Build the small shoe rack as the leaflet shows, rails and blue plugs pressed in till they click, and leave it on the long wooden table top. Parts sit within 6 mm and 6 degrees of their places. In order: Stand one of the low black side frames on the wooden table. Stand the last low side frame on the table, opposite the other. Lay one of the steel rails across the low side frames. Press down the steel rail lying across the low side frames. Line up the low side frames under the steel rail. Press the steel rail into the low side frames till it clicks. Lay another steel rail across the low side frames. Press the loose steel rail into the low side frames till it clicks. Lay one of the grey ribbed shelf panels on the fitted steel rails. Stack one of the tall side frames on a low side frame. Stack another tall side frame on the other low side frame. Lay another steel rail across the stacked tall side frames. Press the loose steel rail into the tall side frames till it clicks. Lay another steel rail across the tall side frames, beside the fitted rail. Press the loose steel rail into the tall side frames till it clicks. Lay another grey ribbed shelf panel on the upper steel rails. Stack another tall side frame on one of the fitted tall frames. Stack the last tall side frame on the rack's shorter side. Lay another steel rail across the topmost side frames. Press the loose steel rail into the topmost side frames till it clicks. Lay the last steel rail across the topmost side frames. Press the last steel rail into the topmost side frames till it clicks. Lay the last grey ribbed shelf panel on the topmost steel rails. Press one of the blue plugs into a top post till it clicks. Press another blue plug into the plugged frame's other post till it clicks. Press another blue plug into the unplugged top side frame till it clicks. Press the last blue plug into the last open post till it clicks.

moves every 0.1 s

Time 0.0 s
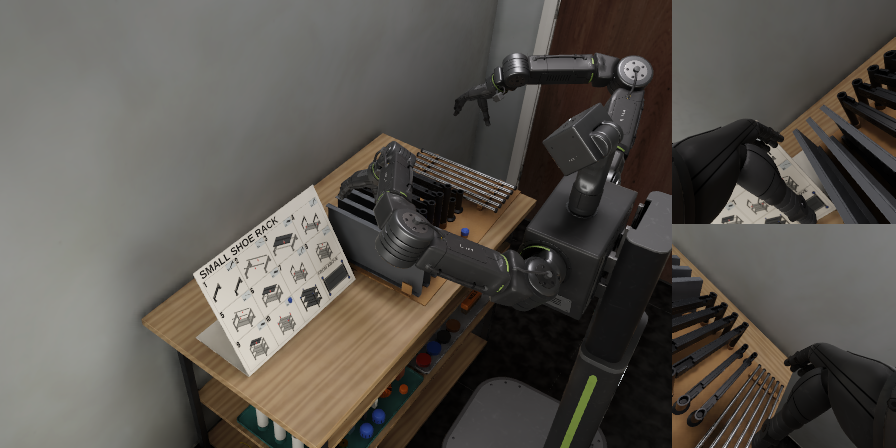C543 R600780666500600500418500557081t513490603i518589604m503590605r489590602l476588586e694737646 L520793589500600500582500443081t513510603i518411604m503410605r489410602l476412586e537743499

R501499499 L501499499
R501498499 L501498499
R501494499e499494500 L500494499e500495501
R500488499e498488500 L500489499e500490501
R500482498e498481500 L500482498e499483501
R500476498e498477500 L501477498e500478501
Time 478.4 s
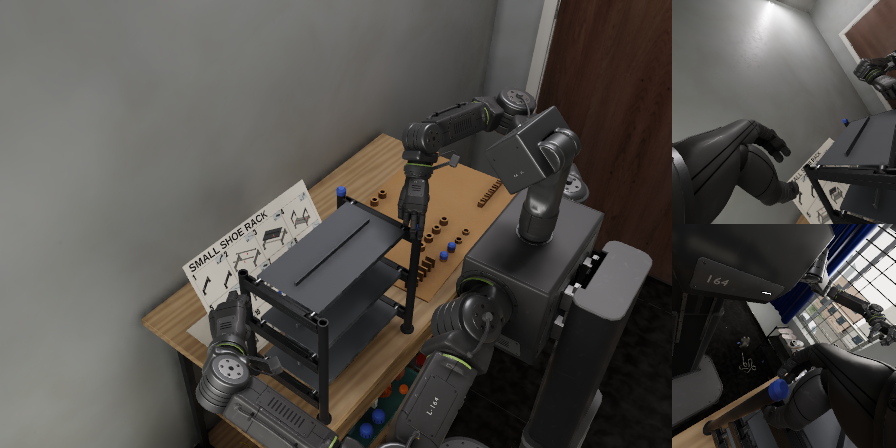C543 R549770537501600497481497402038t513514605i520565605m505564605r492535555l482533549e610736605 L462748453512573567521564426031t508482604i518439605m504438605r492466556l482467550e524753378

R504487504t500499500l500500501 L519500497500497493500
R506476508l500500501 L536501493499494486500
R511473514500500501500 L550502490500492481500
R515480521 L554502489500492480500
R521494533 L549502491501493482500
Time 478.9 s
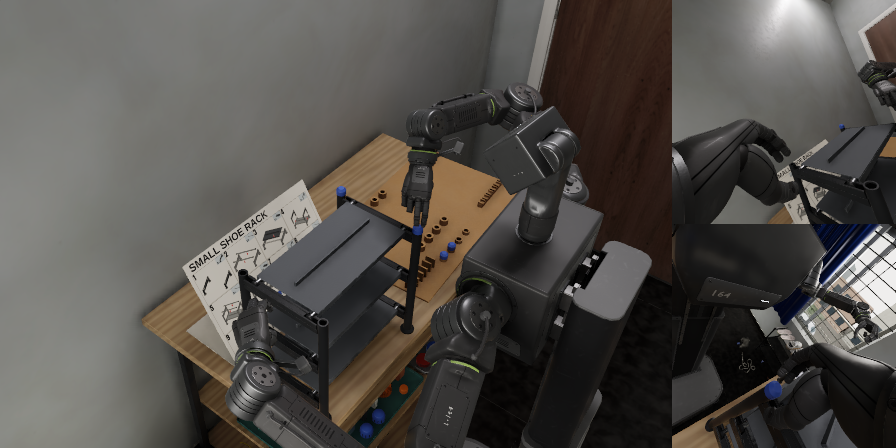C543 R551762541500600497481497402040t513513605i520566605m505565605r492534556l482533550e614733605 L476749450520571568538558428031t508482604i518439605m504438605r492466556l482467550e536759373

R525507543 L539501494501494485500
R529519550499501501500e553516501 L524500497501496490500
R531528553e558516498 L512500499
R532534553500503503500
R532538552500506503500
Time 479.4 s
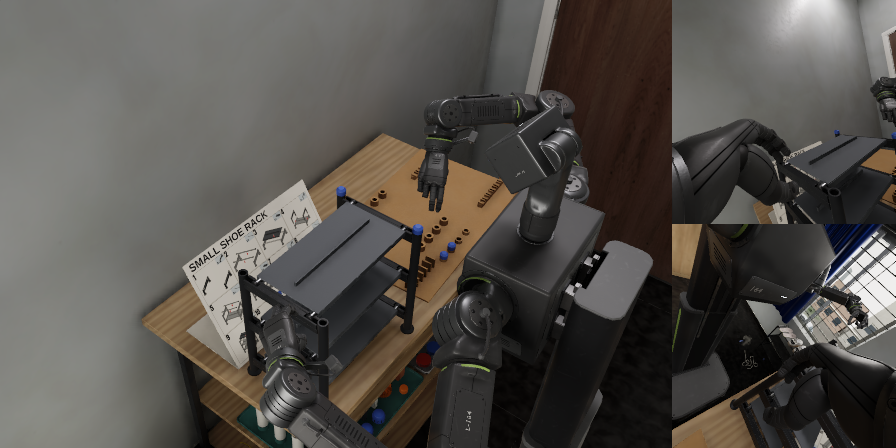C543 R563769561498600495479495402040t513513605i520566605m505565605r492534556l482533550e636740605 L486749449525567570550553432031t508482604i518439605m504438605r492466556l482467550e546762371

R531539549500512504500
R530540548501517504500
R530541547502521503500
R529542548502522502500
R529543548502521499500
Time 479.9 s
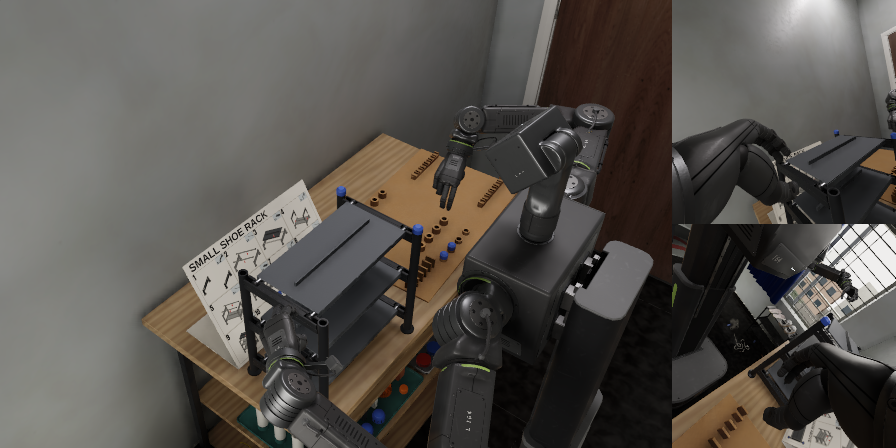C543 R575787582491600496457493410040t513513605i520566605m505565605r492534556l482533550e659743597 L486749449526567570550553431031t508482604i518439605m504438605r492466556l482467550e546762371

R528544548502519496500
R528545547501518495500
R528545547501518495500
R527545548501519496500
R527546547501519496500
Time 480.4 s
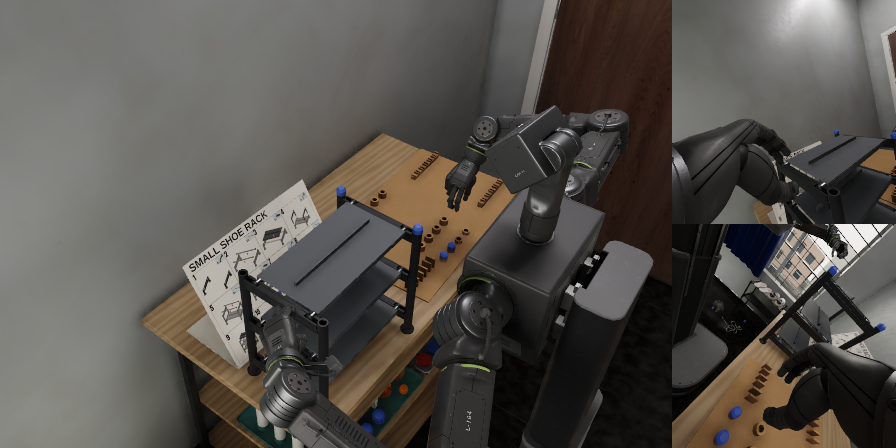C543 R587806602496600499434497425040t513513605i520566605m505565605r492534556l482533550e666743593 L486749449526567570550553431031t508482604i518439605m504438605r492466556l482467550e546762371

R527547546501519497500
R527548545500520498500
R526549544501520498500
R524549542501520498500
R519544533501518499500
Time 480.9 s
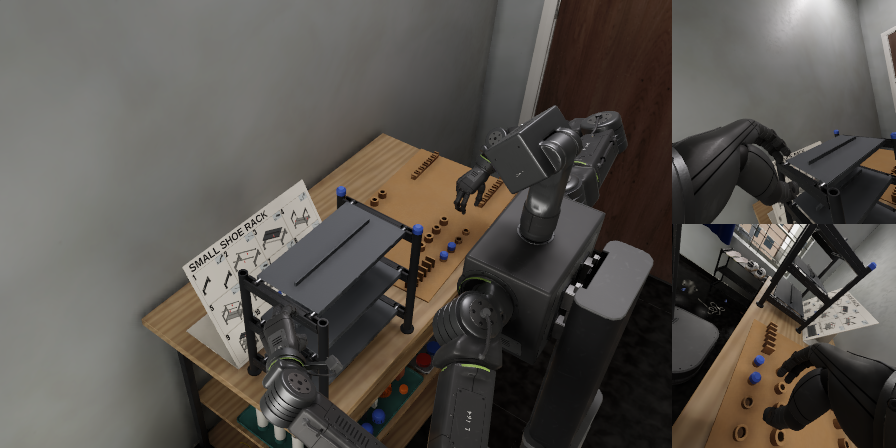C543 R598826621500600499415499447040t513513605i520566605m505565605r492534556l482533550e664746594 L486749449526567570550553431031t508482604i518439605m504438605r492466556l482467550e546762371

R513536523501514499500
R506522511 L501500499
R502510504502504500500
hold
hold
